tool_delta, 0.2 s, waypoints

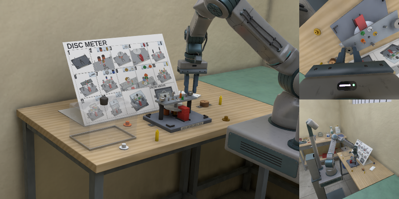R 192 516 1733, 0 100 0, -98 0 -22, 23. Base. Camera 631, 2 31 95, 100 -5 0

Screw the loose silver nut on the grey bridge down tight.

R499499500500500500515 B500500500
